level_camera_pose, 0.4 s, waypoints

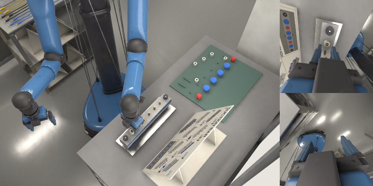R -500 1063 516, 0 100 0, -96 0 -27, 94. L -74 1083 503, 0 100 0, -74 0 67, 33. Base. Camera 1207, -3 84 54, 100 4 0
R375766379500600500404500473094 L481771376500600500426500567033 B500500500

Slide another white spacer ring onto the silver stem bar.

L510768403500600500422500563033
